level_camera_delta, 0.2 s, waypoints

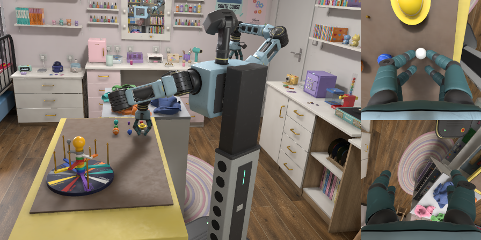R 351 394 2088, 0 100 0, -76 0 -65, 112, tips 19 -66 131, 19 66 131, -19 66 131, -19 -66 131. L -172 734 1706, 0 100 0, 100 0 -2, 18, tips 19 17 132, 19 -17 131, -19 -16 131, -19 16 131. Base. Camera 766, 2 36 93, 100 -5 0

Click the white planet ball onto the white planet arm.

R500500500500500500500i500500500m500500500 L500499500500500500501t500501499i500500500m500508500r500492500 B500500500
